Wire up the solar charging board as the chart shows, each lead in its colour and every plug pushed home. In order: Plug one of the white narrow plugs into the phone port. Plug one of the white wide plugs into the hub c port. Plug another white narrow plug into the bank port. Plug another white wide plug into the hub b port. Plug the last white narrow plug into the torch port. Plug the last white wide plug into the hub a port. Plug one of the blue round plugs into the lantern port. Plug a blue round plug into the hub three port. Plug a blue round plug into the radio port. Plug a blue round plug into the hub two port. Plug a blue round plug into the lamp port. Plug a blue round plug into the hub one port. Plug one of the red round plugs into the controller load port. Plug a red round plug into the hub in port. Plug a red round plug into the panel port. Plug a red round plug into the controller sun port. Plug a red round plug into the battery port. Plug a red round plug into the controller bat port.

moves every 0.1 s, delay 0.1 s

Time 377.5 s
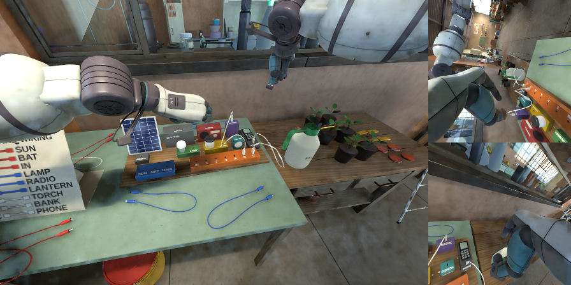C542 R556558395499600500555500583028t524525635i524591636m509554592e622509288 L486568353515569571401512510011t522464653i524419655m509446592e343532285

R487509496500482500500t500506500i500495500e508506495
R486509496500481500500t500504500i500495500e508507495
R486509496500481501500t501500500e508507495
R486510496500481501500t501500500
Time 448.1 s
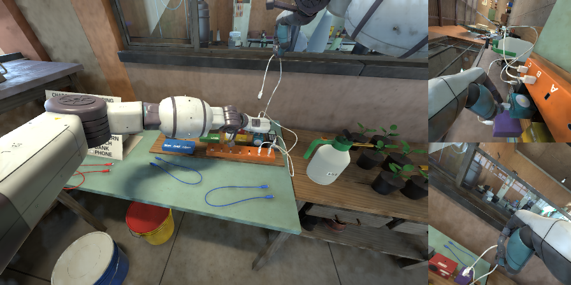C542 R557532408505595530515470594000t524546633i529563635m509556579e629519286 L556618404528568567404522518000t519450652i524430655m509445579e414555333

hold
L500500500
hold
hold
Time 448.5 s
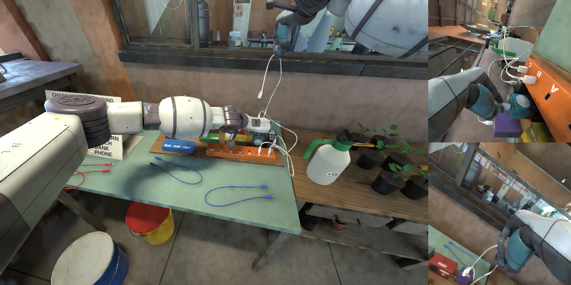C542 R557533408505595530515470594000t524546633i529563635m509556579e629519286 L556617404528568567404522518000t519451652i524431655m509445579e414555333

hold
hold
Lt503495498i501507497m500500502
Lt503506500i500496499m500501505
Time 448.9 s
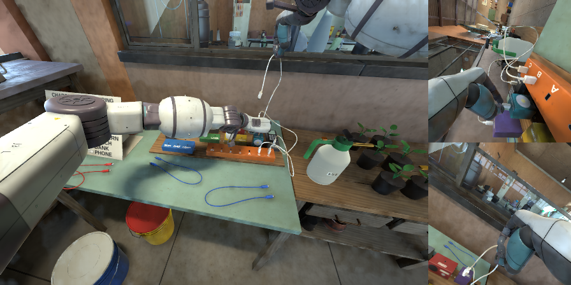C542 R557533408505595530515470594000t524546633i529563635m509556579e629519286 L556617404528568567404522518000t519451652i524431655m509445579e414555332

Lt503512501i499489500m500501512
Lt502513501i498488500m500501508
hold
Lt500504500i500497500m499500503
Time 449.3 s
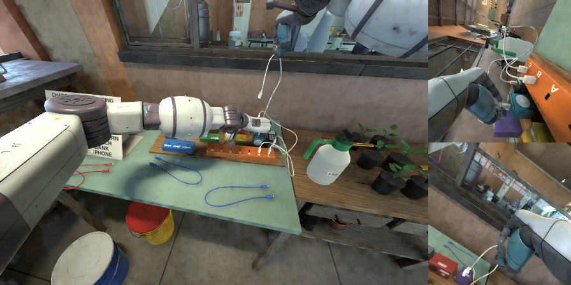C542 R557533408505595530515470594000t524546633i529563635m509556579e629519286 L556618404528568567404522518009t521463653i523421655m509446589e414555332

Lt500501500
Lt500499500m500500503
Lm500500502
L499499499
L497494493
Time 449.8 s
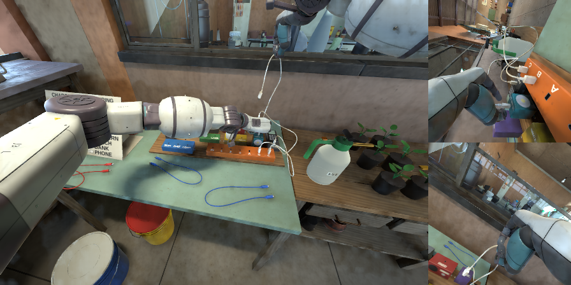C542 R557533408505595530515470594000t524546633i529563635m509556579e629519286 L556618404528568567404522518011t521464653i524419655m509446592e414555332

R499502498499500500500 L493488487500499501500
R497510491497500501500 L490481480
R495519482494500501500 L489475476500499501500
R495528475492500501500 L488470474500499502500
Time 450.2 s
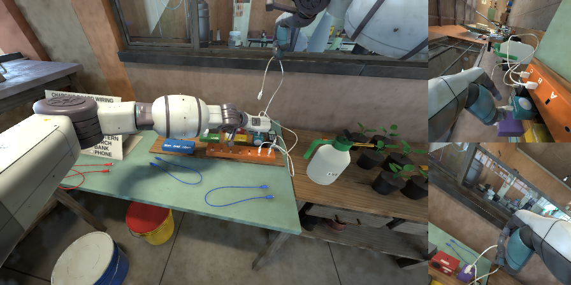C542 R556535406504596527515473595000t524546633i529563635m509556579e629519285 L553612398527568568404521517011t521464653i524419655m508446593e409555331

R494532471490500501500e507507495 L488469473500498503500e488490497
R494534470490500501500e507507495 L487470474501497503500e482485495
R493533471490500501500e506507495 L485472474501497503500e483484495
R493530474490500502500e505508497 L484475475500498503500e482486494
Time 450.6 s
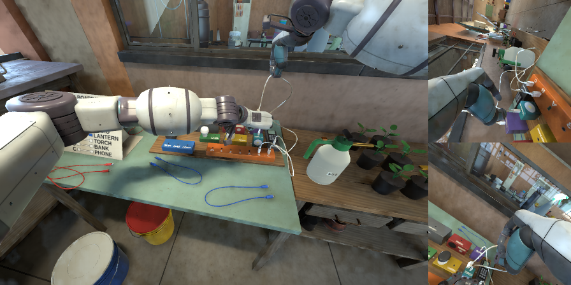C542 R553549394502599515515485598000t524546633i529563635m509556579e632523283 L547599388522568570403518514011t521464653i524419655m508446593e401552329

R494526477491500502500e503507498 L483482476500498503500e484489494
R495522481492500501500 L484487478500498503500
R496519484494500500500 L486490481500498503500
R497514488495500501500 L488492484500498502500
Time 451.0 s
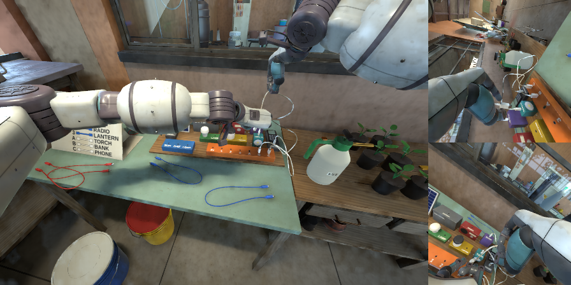C542 R551559384501600504515496599000t524546633i529563635m509556579e634526282 L541592378518569571402514512011t521464653i524419655m508446593e394547327

R498510491496500501500 L490494487
hold
R499502499 L499499498500500501500
hold
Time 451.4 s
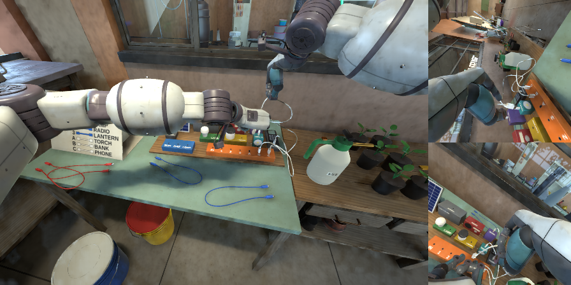C542 R550562381500600500515500599000t524546633i529563635m509556579e635528281 L537590374516569571401513510011t521464653i524419655m508446593e390546325

hold
hold
hold
hold
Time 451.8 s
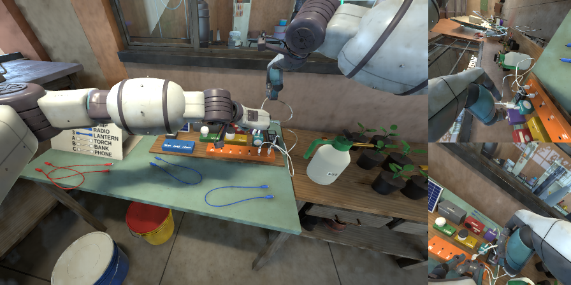C542 R550562381500600500515500599000t524546633i529563635m509556579e634528281 L537590374515569571401512510011t521464653i524419655m508446593e390545325

hold
hold
hold
hold
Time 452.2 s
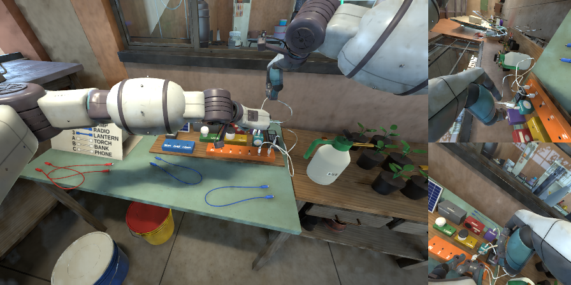C542 R550562381500600500515500599000t524546633i529563635m509556579e634528281 L537590374515569571401512510011t521464653i524419655m508446593e390545325

L505503502500500502500
L510506505500500504500
R501500500 L515509507501500506500
L515510510501500506500
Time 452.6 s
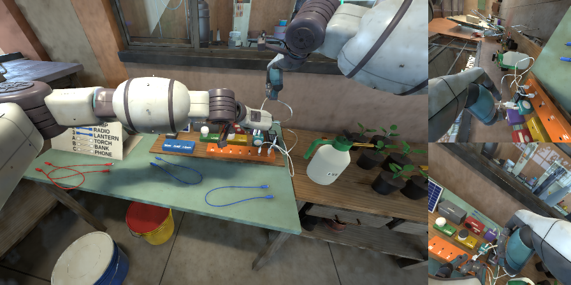C542 R550562381500600500515500599000t524546633i529563635m509556579e635528281 L540592375513569571401508510011t521464653i524419655m508446593e393545326

L511511511501500506500
L503510511501500505500
L497507509501500505500
L493504507500500504500
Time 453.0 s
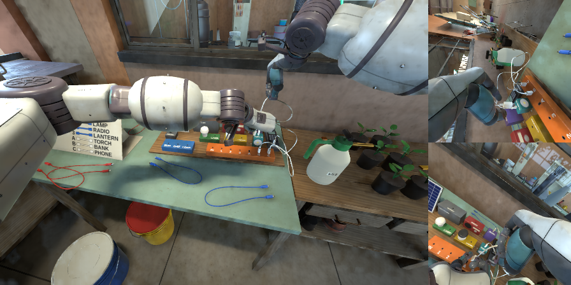C542 R550562381500600500515500599000t524546633i529563635m509556579e634528281 L543596379508569572401500510011t521464653i524419655m508446593e400543329

L493501503500500503500
L493500501500500502500
hold
hold
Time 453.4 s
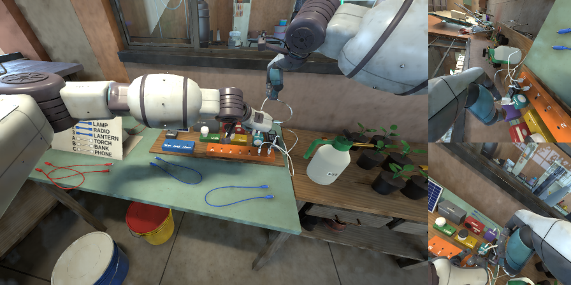C542 R550562381500600500515500599000t524546633i529563635m509556579e635528281 L540596381505569572401496511011t521464653i524419655m508446593e400541329

hold
hold
hold
L500499498
L499499496
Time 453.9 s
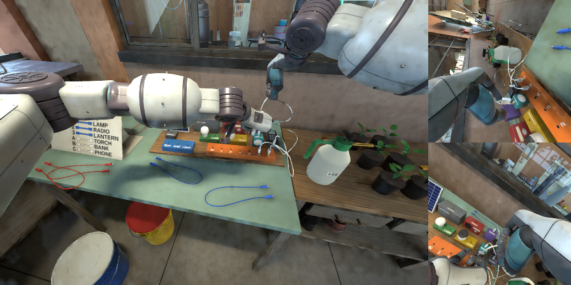C542 R550562381500600500515500599000t524546633i529563635m509556579e635528281 L540596381505569572401496511011t521464653i524419655m508446593e400541329

hold
hold
hold
hold
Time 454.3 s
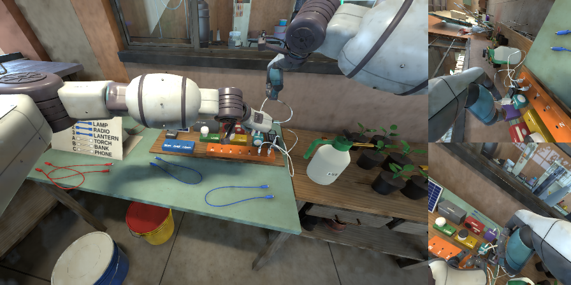C542 R550562381500600500515500599000t524546633i529563635m509556579e635528281 L540596380505569572401496510011t521464653i524419655m508446593e400541329

hold
L500499499e500495500
L500499498
L500499498
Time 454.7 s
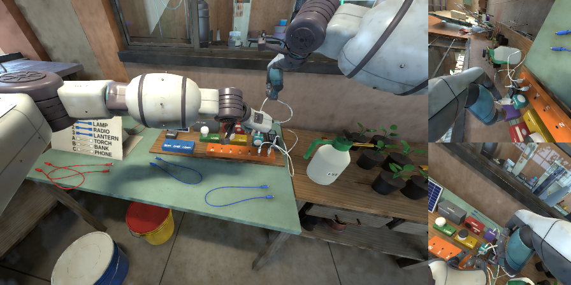C542 R550562381500600500515500599000t524546633i529563635m509556579e635528281 L540596380505569572401496511011t521464653i524419655m508446593e400540329

hold
hold
hold
hold
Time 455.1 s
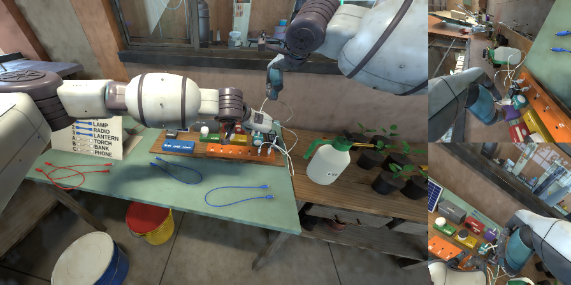C542 R550563381500600500515500599000t524546633i529563635m509556579e635528281 L540596379505569572401496511011t521464653i524419655m508446593e400540329

Lt500497500i500503500
L501500500t500495500i500505500
L502500500i500505500
Lt500496500i500505500
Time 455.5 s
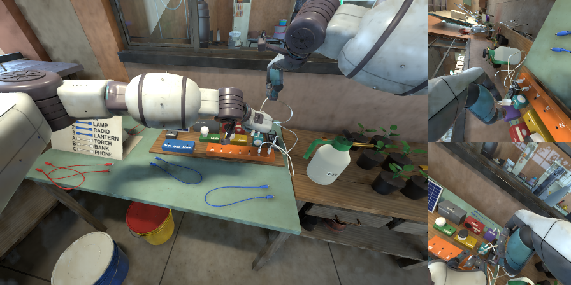C542 R550562381500600500515500599000t524546633i529563635m509556579e635528281 L540596379505569572401496510006t522461653i524422655m508446593e400540329

L502501499t500496500i501505500
Lt500496500i501505500
Lt500496500i501505500
Lt499496500i500505500
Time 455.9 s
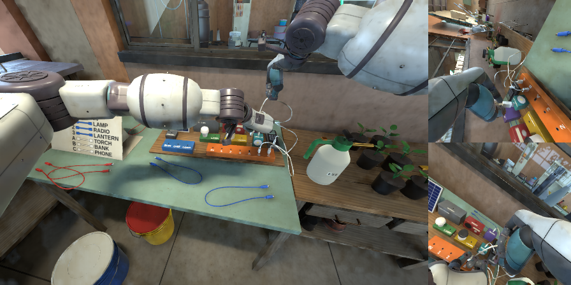C542 R550563381500600500515500599000t524546633i529563635m509556579e635528281 L541596379505569572401496510000t522456653i524428655m508446593e400540329

Lt499496500i500505500
Lt500499499i500502499
Lt501496498i501505498m500500499
Lt502490497i502510497m500500496
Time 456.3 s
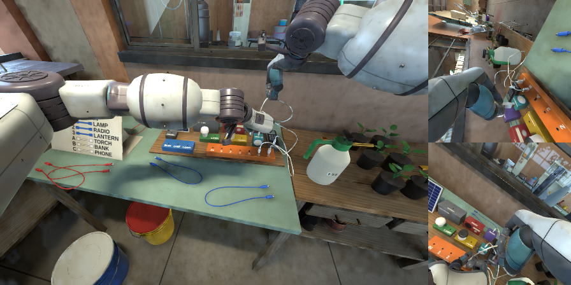C542 R550563381500600500515500599000t524546633i529563635m509556579e635528281 L541596379505569572401496510000t521455653i524431655m508446593e400540329

Lt501489497i502512497
R500502500 L501501501m500500496
R500513502 L501508502500501498500m500500496
R501528504 L500518504500502495500m500500496
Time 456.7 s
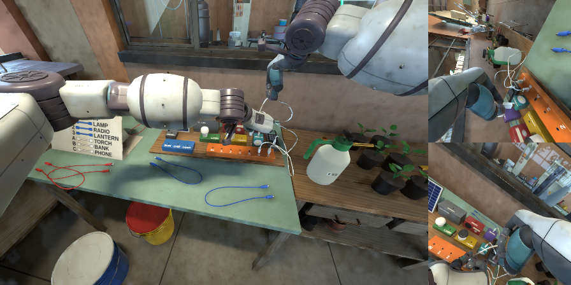C542 R550564381500600500515500599000t524546633i529563635m509556579e635529282 L541597379506569572401497511000t521454653i525433655m508446587e400541330

R502540505e502517500 L499528505500503493500m500500496
R502543506e501516500 L499532506500504491500m500500496
R501538504e502515499 L499531504500504491500
R500530503 L499526503500503492500m501500496
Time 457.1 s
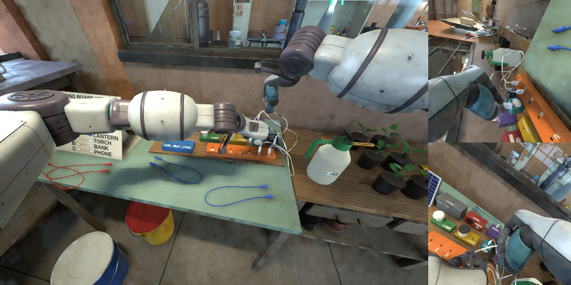C542 R551578383500600499515501599000t524546633i529563635m509556579e635534281 L541607381515568572401506515000t521454653i525433655m508446583e397551328

R500525500 L499526501500503493500
R500519500 L499519501500502494500
R501515500 L499515501500502496500m500498498
R501512500 L500512500500501497500
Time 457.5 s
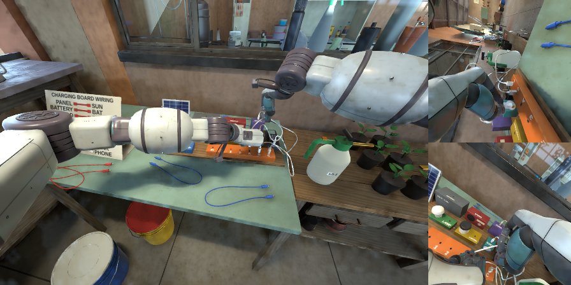C542 R551588383500600500515501599000t524546633i529563635m509556579e635539281 L541617382524567570403516518000t521454653i525433655m509445579e393563324

R500506500 L500507500
hold
hold
hold
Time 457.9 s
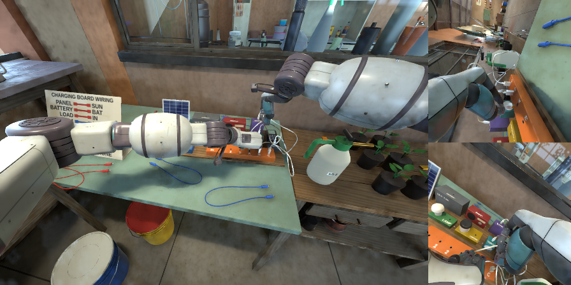C542 R551590383500600500515500599000t524546633i529563635m509556579e635540281 L541619382525566570403517519000t521454653i525433655m509444578e393565323

hold
L499502499499501498500
L499503497498501496500
L498504498498500497500
L500503500
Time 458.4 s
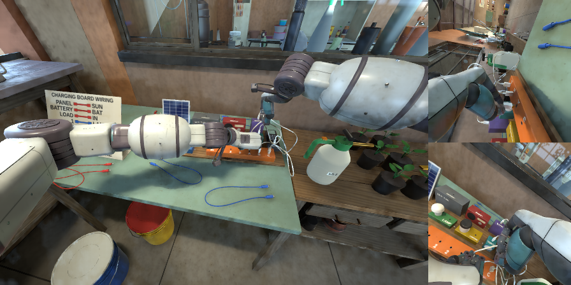C542 R551590383500600500515500599000t524546633i529563635m509556579e635540281 L541619381528567569404521519000t521454653i525433655m509444578e392566323

L501502502
L503503502
L502503502
L502503502
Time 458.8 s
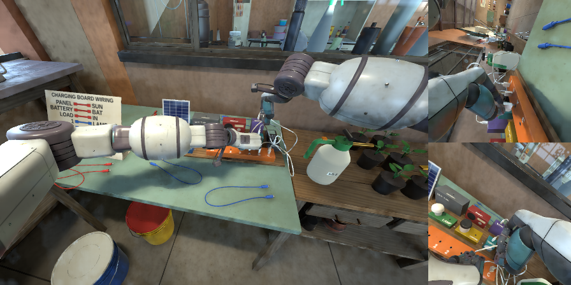C542 R551590383500600500515500599000t524546633i529563635m509556579e635540281 L542621381528567569404521519000t521454653i525433655m509444578e393568322

L500503501
L500503500500500499500
L498504499499500498500
L497505498499500497500
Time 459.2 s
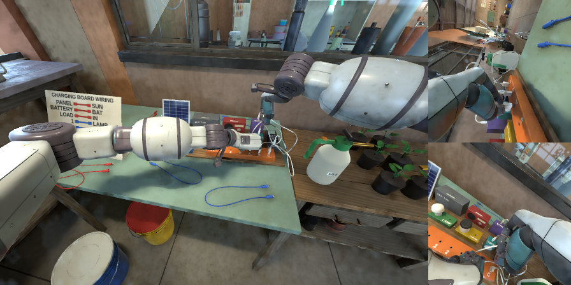C542 R551590384500600500515500599000t524546633i529563635m509556579e635540281 L542621382529567569404522519000t520454653i525433655m509444578e393569322

hold
hold
hold
hold
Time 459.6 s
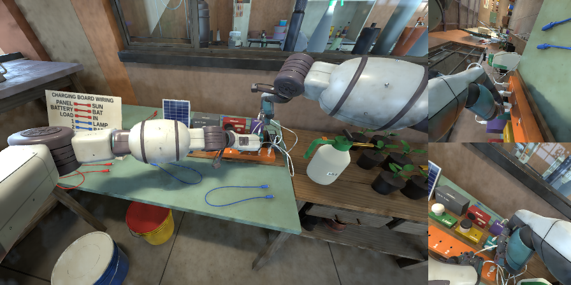C542 R551590384500600500515500599000t524546633i529563635m509556579e636540281 L541622381530566568405524519000t520453653i525432656m509444578e392571321

L500505502497500501500t503488497i502512496
L499507503495500501500t503487496i502514495
L499508504t503487496
L499511503498500500500
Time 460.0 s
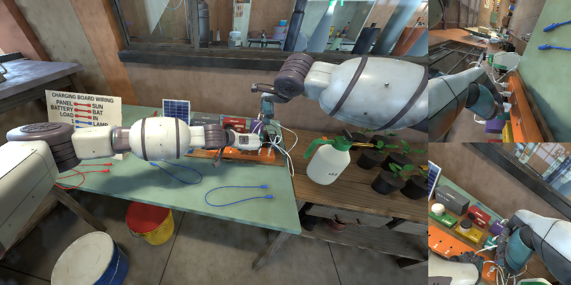C542 R551590384500600500515500599000t524546633i529563635m509556579e635540282 L541622382530569566405524518000t519452653i524432656m509444578e392568323

L499512503499500499500
L498513503
L498513503498499499500
L498514503498499499500
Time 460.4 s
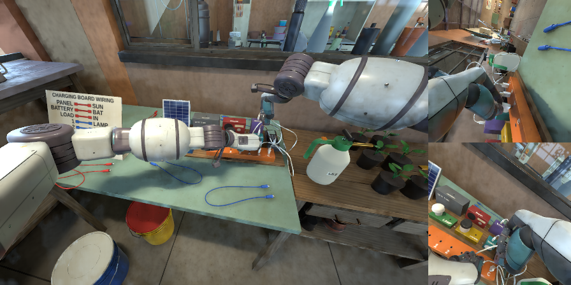C542 R551590384500600500515500599000t524546633i529563635m509556579e636540282 L541623382532569565405527518000t517451652i524431656m509444578e392570322

L498513504498500499500
L497513504499500499500
L499510505499499501500
L501509503500499504500
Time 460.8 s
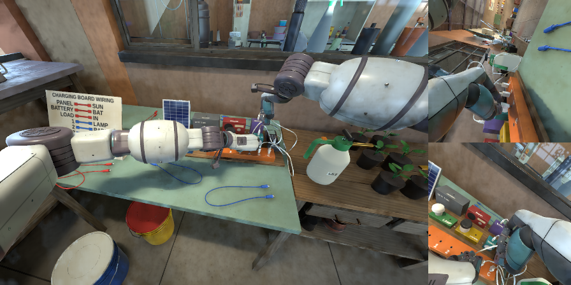C542 R551590384500600500515500599000t524546633i529563635m509556579e636540282 L541624381534568565406529518000t514449651i524430656m509444578e391571321

R501501502 L502507503
hold
L499508503499500501500
hold
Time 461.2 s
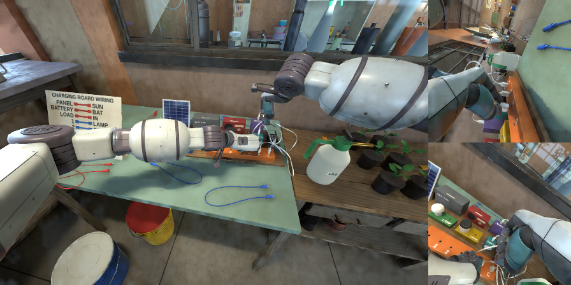C542 R551590384500600500515500599000t524546633i529563635m509556579e635540282 L541624382531569565405526518000t513450651i524430656m509444578e392570322

hold
L500508502
L500508502499500499500
L498509502497500493500
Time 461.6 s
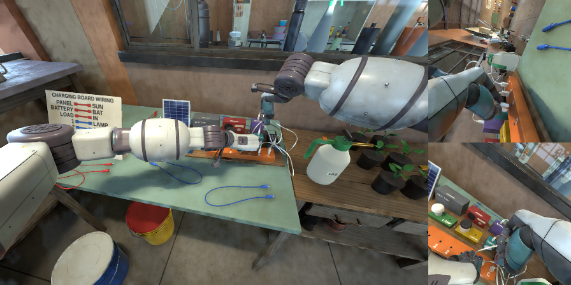C542 R551590384500600500515500599000t524546633i529563635m509556579e635540282 L541624382531569565405526518000t514450651i524430656m509444578e392569322

L496510503496500489500
L497510504497499491500
L501511504499499497500
L504511503501500505500
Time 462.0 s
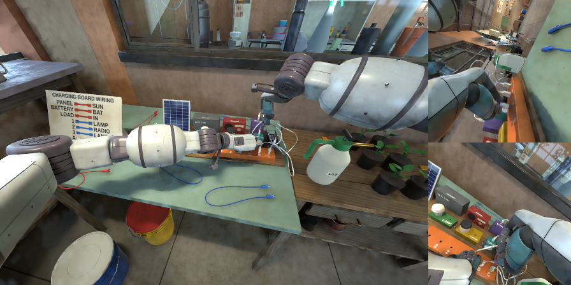C542 R551590384500600500515500599000t524546633i529563635m509556579e636540282 L541624382539567563409537517000t513449651i524430656m509444578e389576319

L505511502502500510500e512479513
L505507500502500510500e511479512
L501503498
L498502498498500497500
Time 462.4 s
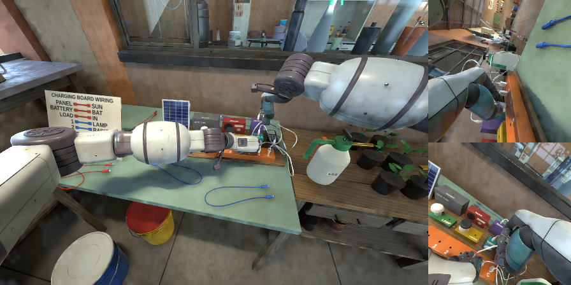C542 R551590384500600500516500599000t524546633i529563635m509556579e635540281 L542626382532569565405527518000t515452652i524430656m509444578e392572321

L496502501497500492500
hold
hold
L501502500500500499500
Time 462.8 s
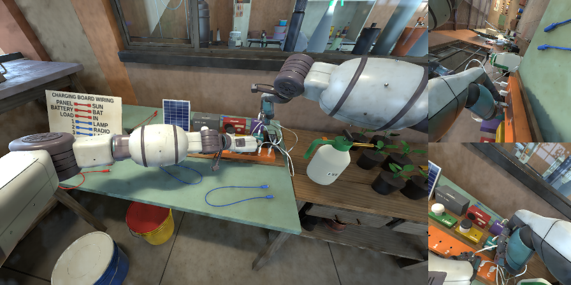C542 R551590384500600500515500599000t524546633i529563635m509556579e636540281 L541626382537568563407534517000t516452652i524430656m509444578e391575319

hold
hold
L500502501
hold
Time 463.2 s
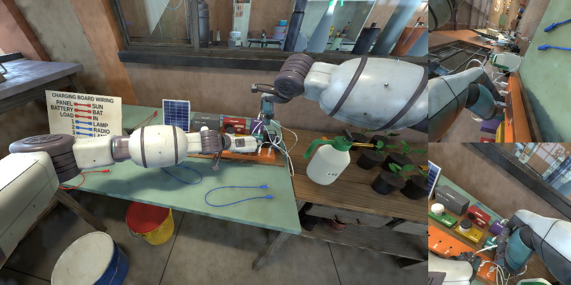C542 R551590384500600500515500599000t524546633i529563635m509556579e636540281 L541626382537568564408534517000t516452652i524430656m509444578e390576319

hold
hold
hold
L499503502495500497500t506486496i503517494
